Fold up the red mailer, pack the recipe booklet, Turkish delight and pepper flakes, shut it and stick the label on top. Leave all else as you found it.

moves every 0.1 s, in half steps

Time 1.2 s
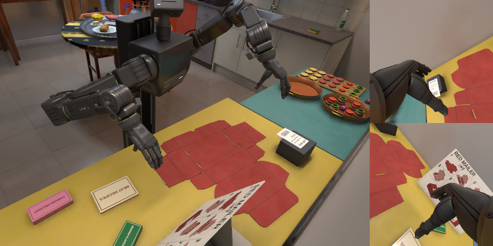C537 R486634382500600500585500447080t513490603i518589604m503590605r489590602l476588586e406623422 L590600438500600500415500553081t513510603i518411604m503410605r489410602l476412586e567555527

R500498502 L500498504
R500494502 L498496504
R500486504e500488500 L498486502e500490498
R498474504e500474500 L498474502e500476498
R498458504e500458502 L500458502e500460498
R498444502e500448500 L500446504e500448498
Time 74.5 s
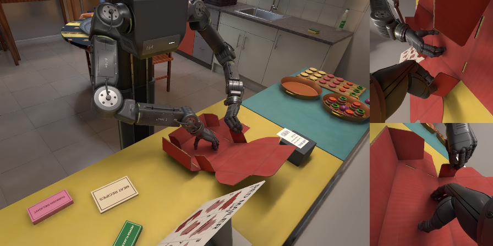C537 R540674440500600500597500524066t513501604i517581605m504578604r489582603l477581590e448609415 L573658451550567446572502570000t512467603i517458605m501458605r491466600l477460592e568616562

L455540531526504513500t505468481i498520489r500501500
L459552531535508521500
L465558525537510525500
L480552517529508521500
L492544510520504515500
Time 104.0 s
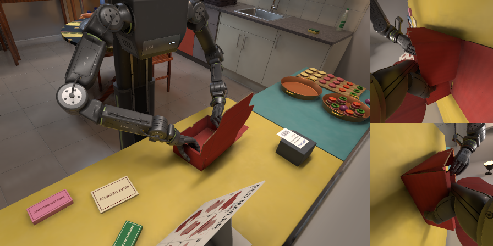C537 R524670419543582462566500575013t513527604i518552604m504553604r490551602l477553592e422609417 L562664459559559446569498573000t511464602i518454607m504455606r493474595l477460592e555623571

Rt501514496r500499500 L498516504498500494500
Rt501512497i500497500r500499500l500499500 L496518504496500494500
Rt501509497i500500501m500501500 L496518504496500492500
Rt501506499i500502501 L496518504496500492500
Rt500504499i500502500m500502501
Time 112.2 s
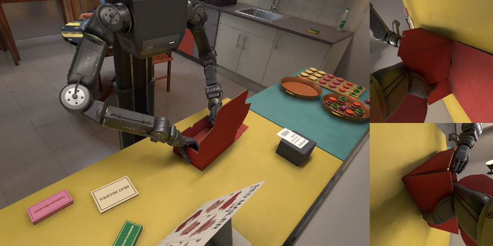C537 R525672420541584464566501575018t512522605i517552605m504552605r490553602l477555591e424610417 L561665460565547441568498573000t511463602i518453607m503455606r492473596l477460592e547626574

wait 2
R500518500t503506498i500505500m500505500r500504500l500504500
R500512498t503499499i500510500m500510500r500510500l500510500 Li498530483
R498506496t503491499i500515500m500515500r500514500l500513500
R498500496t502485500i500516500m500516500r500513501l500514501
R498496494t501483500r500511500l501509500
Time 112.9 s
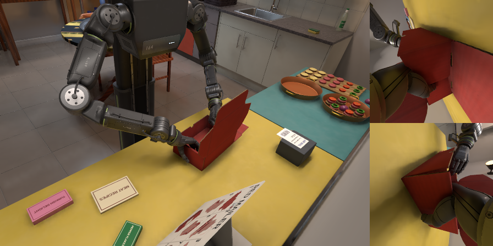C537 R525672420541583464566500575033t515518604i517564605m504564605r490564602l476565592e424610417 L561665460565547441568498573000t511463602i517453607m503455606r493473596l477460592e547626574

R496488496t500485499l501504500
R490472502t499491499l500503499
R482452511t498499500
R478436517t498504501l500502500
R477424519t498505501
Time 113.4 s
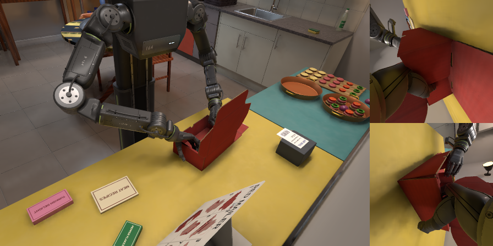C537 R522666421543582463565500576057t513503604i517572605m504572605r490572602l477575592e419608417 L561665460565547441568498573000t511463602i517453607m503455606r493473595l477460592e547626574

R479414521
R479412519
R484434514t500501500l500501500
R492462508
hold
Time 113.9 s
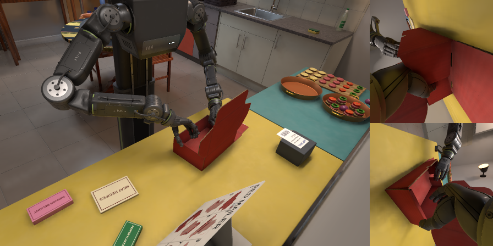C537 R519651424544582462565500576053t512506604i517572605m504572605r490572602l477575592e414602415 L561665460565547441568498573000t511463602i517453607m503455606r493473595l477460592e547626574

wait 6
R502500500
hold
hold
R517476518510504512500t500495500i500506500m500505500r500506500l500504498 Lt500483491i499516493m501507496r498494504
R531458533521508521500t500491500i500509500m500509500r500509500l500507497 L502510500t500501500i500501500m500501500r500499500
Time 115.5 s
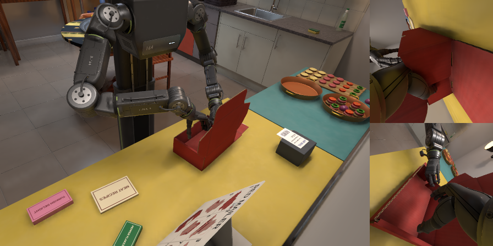C537 R529649433513598487574499568070t512498604i517581605m504581605r490581602l477579590e433606413 L562665460565547441568497573003t511467602i517451607m503452606r491473592l477457592e547626574

R536592515535514535500 L502506500t500518501i500484497m500487499r498462509l500480500
R518612503523508523500 L502506502500500498500t501521502i501479494m500486500r499458507l499483500
R506618494 L500502502t501512501i501482493m501490499r496458503l500487499
R496600494504502504500 L490484506t501504501m501496499r496466502l500492499
R492574496 L482464513i501500498m501502498r497470501
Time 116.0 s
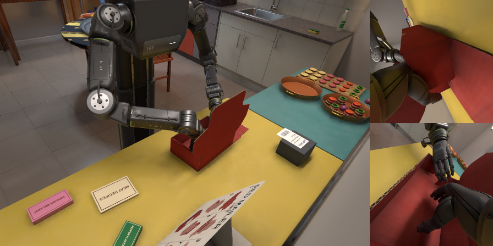C537 R533669434499600501577500564070t512498604i517581605m504581605r490581602l477579590e443613418 L562664460566546441568497573049t512486604i518422601m503426606r489438598l476435592e546626575

R494552498 L477446517i501505501m501507498r497475501
R496542500 L481436523502500502500i500506502m501513498r498480500e505484526
R498530500m499500501 L503430538506502516500i500510503m500514498r499486501e547456535
L530434553515504534500i499509503m500503500r502510503
L550448559522504553500i499507503r503517503
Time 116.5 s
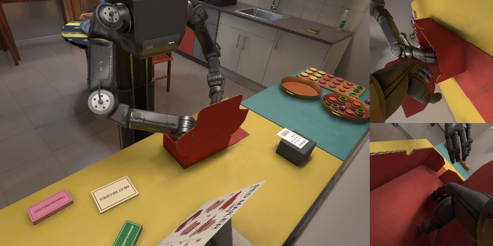C537 R532674434501600500577499564071t512497604i517581605m504580604r490581602l477579590e444615420 L561652467560555442569501572037t513485605i518433604m504437604r488423601l477434592e552620580

L558466556528500565500
Rm499502502 L562484554532496571500i500502501r501508501
Ri501501500 L564496552534492571500
Rt501502501 L566504550534486569500e572396496
Rt501503501m498503502 L567512546534482565500r500501500
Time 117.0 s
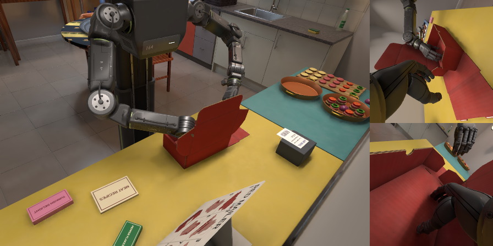C537 R532674434501600501577499564071t512496604i518581605m504579604r490581602l477580590e444615420 L572651478529587459563515576036t513485605i518436606m504436605r490435602l477434592e575595583

L565520544534480559500
L563528540536480555500
Rm498504502 L559540540538480551500
Rt501504500m498505503 L557556538537482545500
L551582534533484529500
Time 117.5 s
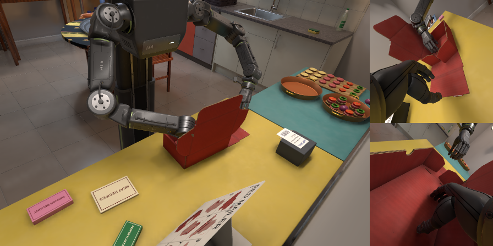C537 R532674434501600500577499564071t512496604i518581605m504579604r490581602l477580590e444615420 L582658486502598482548515587036t513485605i518436606m504436605r490435602l477434592e579592580

Rm497505503 L541600531526488513500
Rt501504501i499500500 L527584521
Rt501504501m497505502
hold
Rt501505501m497506502
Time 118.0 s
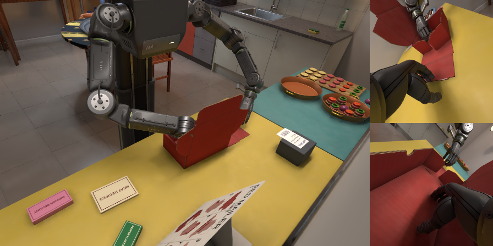C537 R532674434502600501577498564071t512497604i517581605m504580605r490581602l477580590e444615420 L587671491497600493543508590036t513485605i518436606m504436605r490435602l477434592e577598576

L502502498502500500500
hold
Rt502505501m497506502
Rm497507501
hold
Rm496507501
L502502498
hold
Rm496507501
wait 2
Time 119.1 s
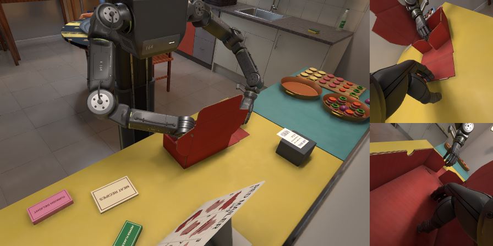C537 R532674434501600501576498564070t512498605i517581605m503580605r490581602l477581590e444615420 L587671491497600494543507590036t513485605i518436606m504436605r490435602l477434592e577599575

Lt500501500i500499500
Rm496508501 Lt500506501i499493501m500509496r500505498l501501500
Lt500515501i497484501m500521483r501519489l502513498
Lt500522499i496479499m501526466r501528473l505527487
Rt503504500 Lt500520498i496482497m501517467r502525460l505531469
Lm501506476r501514468l503521462
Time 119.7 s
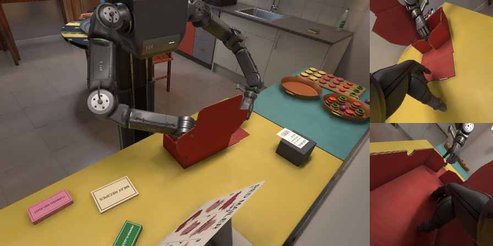C537 R532674434502600501576498565070t512498604i517581605m503580605r490581602l477581589e444615420 L587671491497600494543507590057t513508604i513413605m505463571r491466569l482465571e577599575

Lr501503483l501508474
Lm500501495
Rm496508501 Lm500501497r500500496l501500496
L492488492496502502500t500492500i500505501r500500496l500499497
L471464481488506506500t500488497i500510499
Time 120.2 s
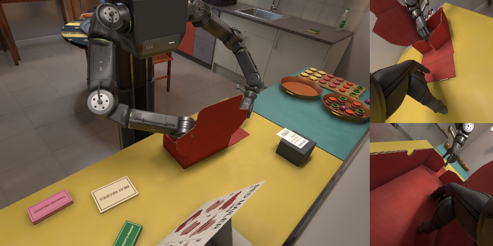C537 R532674434502600501576498565070t512498604i517581605m503581605r490581602l477581589e444615420 L587670490496600493543508590055t513506604i513414605m505463562r492467557l482467551e577599575

L449446468478512515500t500485491i500511496
Rt503505501 L431440460467520523500t500486487i500512488
L421448454457526531500t500489490i500511488
L414456451449530536500t500492494i500510491
Rm496509500 L412464449445530538500t500497498i500504497e465564477
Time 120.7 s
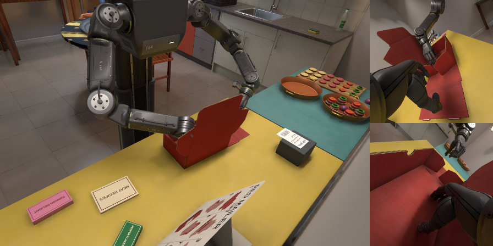C537 R532674434502600501576498565070t512498604i517581605m503581605r490581602l477581589e444615420 L574661483480594474551533580028t513488591i513432592m505464562r492467556l482467550e575602576

L410472445445530538500t500497499i500503499e459572465
Rt504504501 L408484443451526534500t500497499i500502499e457574457
Rm497507501 L406500441463520527500t501491498i501509497m500500498r500500498l500500498e456570451
Rt503505502 L416512439475514517500t500498500i500503500m501500500r500500499l501500500e462560449
Rm498504502 L438524440t501493499i501508498m500500498r500499498l501500499e472548447
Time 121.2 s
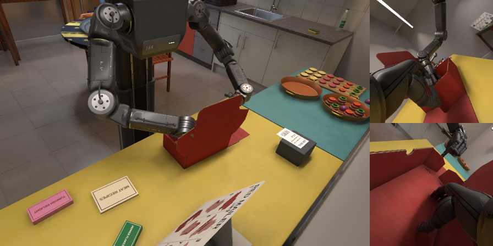C537 R532674434501600500577499564072t513498605i517581605m502584605r490581602l477581589e444615420 L554658470455576453552565555018t513482590i514439590m505464561r492467555l482467549e567615568

L458524441t500504501i499497502m500500501r500500501l500500501e480536447
Rt501504501i500499500m500503501 L466518443498500502500e487526452
Rt500513501i500493501m501497501 L464508449r500500501
Rt501526499i500486501m501492500 L459502453
Rt501537496i500481500m501489500 L473500475i500499500
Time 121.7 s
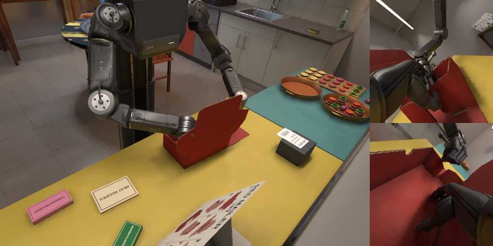C537 R532673433501600500577499564067t513500605i517577606m503583605r490581602l477581589e444615420 L546661460454574452551567554023t513485590i513436592m505464562r492466555l482467550e564621559

Rt501535497i500484500 L506496502
R496522502t501527497i500488500 L533490531
Rt501513499i500496500m500499500 L550484557502500498500
Rt500502500i500500501m500503500 L560480564506500496500
Rt500495500i500503500m500504500 L568482556512498490500
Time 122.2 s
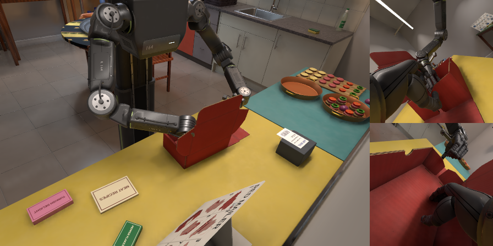C537 R532673434500600500577500564045t513515605i517570606m503575605r490581602l477581589e444615420 L553658467455576453552565555023t513486590i513436592m505464562r492466555l482467550e565618564

Rt500492500i500505500m500504500 L579488542521496481500e545448529
Rt500491500i500507499m500503500 L589498531533494473500e554438514
Rt500489501i501508500 L597506525543494465500
Rt500489500i501509500m500502500 L599514521547492461500
Rt500488500 L599524517549492456500
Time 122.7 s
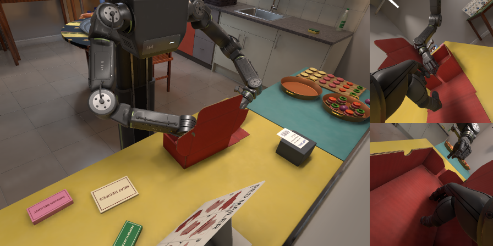C537 R533673434500600500577500564050t513513605i517571606m503579605r490581602l477581589e445615420 L571659474473592471561539569023t513486590i513436592m505464562r492466555l482467550e575607567

Rt500488500i500508500 L597534515549492456500
Rt500488500 L588548511541492463500
Rt500487500 L574564510531494471500
Ri500509499 L554562506519496481500
Rm500501500 L530544503
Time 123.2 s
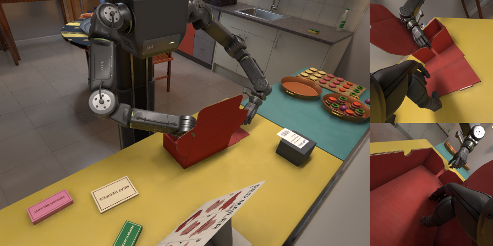C537 R533673434500600501577499564051t513512605i517573606m503580605r490581602l477581589e444615420 L587670477494600493563509578023t513486590i513436592m505464562r492466555l482467550e579604561

hold
hold
Rt500488500
hold
hold
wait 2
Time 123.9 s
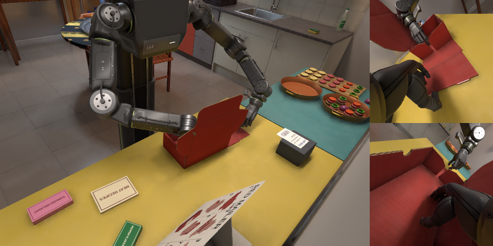C537 R533673434499600499577501564056t513511605i517580605m503579605r490581602l477581589e445615420 L588672477495600494562507578023t513486590i513436592m505464562r492466555l482467550e579605559

L496498496
hold
hold
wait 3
L496502496
L496514496
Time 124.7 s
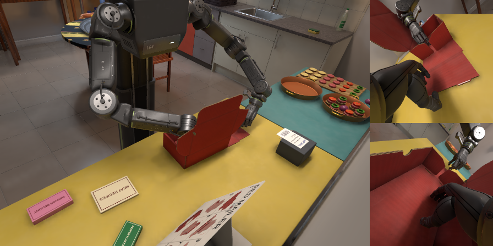C537 R533673434499600499577501564056t513511605i517580605m503580605r490581602l477581589e445615420 L587672477495600494562508578023t513486590i513436592m505464562r492466555l482467550e579605559

L494526494
L494536494
L492538494
L488530492
L484518488
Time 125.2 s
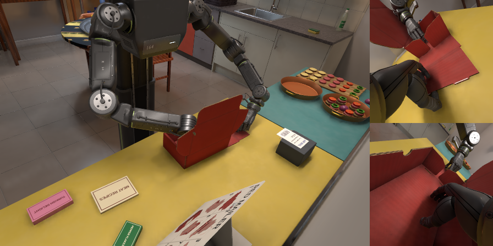C537 R533673434499600499577501564056t513511605i517580605m503580605r490581602l477581589e445615420 L586677476495600494562508578023t513485590i514437591m505464562r492466555l482467550e577608557

L482508487
L478506485
L482506487
L484506488500502502500i500497501
L490502492492500508500
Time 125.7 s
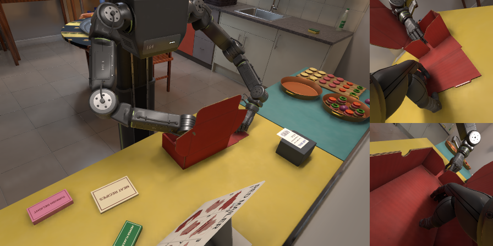C537 R533673434499600499577501564059t512507605i517580605m503578604r490581602l477581589e445615420 L584677475496600494562507578024t513487590i514437591m505464562r492466555l482467550e577608556

L494498496482500515500t501498500i499497501
L494496496475500521500
L494494496471500523500t502497500i500501500
L494494496469500525500
L496494496469500525500t502496500
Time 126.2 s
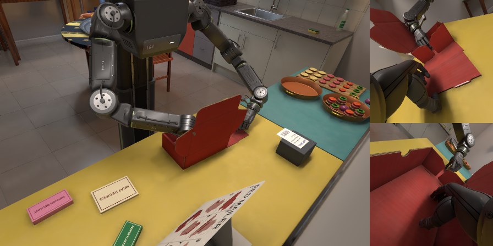C537 R533673434499600499577501564059t512507605i517580605m503578604r490581602l477581589e445615420 L584676474482596478560528575026t512488591i513436592m505464562r492466555l482467550e575611558

L496494498469500525500
L496492498471500525500t503495499e486520490
L492490494479500519500t503494499
L488486492
L484480488t504493498
